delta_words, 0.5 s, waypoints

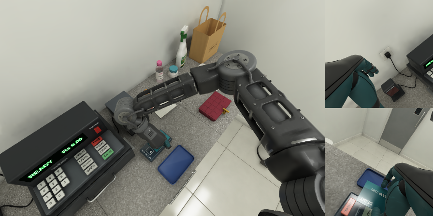R -14 601 236, 9 98 15, 76 3 -65, 31, tips 16 16 108, 16 78 108, 6 45 63, -10 42 56. L -493 240 -164, 0 100 0, 65 0 -76, 96, tips 15 12 123, 21 -106 124, 4 -106 125, -13 -107 122. Base. Head -41 56. Camera 1573, 0 83 56, 100 0 0

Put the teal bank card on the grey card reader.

R left 24 down 20 near 19 tipaway 0 close 15t500505499i501495499m500500500r500499501 L right 0 tipaway 0 B500500500 E500500
